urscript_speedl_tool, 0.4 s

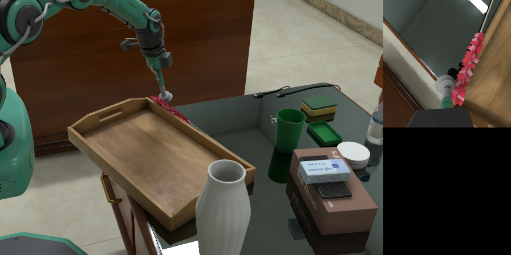R -60 722 1243, 18 97 15, -31 20 -93, 40. Camera 775, 2 55 83, 100 -3 0

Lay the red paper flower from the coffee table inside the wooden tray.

speedl(in_tool([-0.027, 0.046, -0.017, 0.00, 0.00, 0.00]), a=5)
rq_move(0)
